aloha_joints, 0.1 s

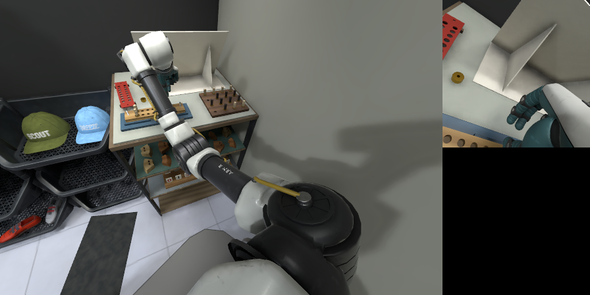R joints 65 6 76 -16 -98 23, 664 -342 109, 4 -3 -100, 82 -57 5, 17, tips 15 31 125, 23 63 126, 7 63 125, -10 40 66, -22 39 59. Torso joints 244. Base. Head -46 45. Camera 110 -62 456, 40 -51 -76, -71 -70 9
[1.127, 0.111, 1.332, -0.278, -1.708, 0.401, 0.17, 0.015, 0.031, 0.125, 0.023, 0.063, 0.126, 0.007, 0.063, 0.125, -0.010, 0.040, 0.066, -0.022, 0.039, 0.059, 0.244, 0.000, 0.000, 0.000, -0.800, 0.779]

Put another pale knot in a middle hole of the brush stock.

[1.140, 0.216, 1.272, -0.232, -1.675, 0.444, 0.17, 0.015, 0.031, 0.125, 0.023, 0.064, 0.126, 0.007, 0.063, 0.125, -0.010, 0.040, 0.066, -0.021, 0.039, 0.059, 0.244, 0.000, 0.000, 0.000, -0.799, 0.779]
